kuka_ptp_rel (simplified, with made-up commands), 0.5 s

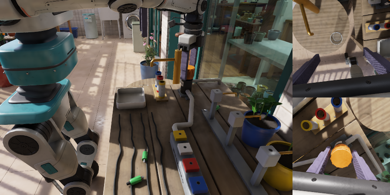R joints 95 -8 -116 34 -65 79 82, 597 -7 95, 0 0 -100, 68 73 0, 62. L joints 105 50 -89 107 -78 98 -122, 430 227 229, 0 0 -100, 0 -100 0, 128. Torso joints 381. Camera 361 -684 401, 7 85 -52, 100 -9 -1

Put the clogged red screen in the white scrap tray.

R: PTP_REL {A1 -0.01, A2 -0.11, A3 -0.23, A4 -0.29, A5 0.33, A6 0.01, A7 8.04}
R: GRIP(37.6)
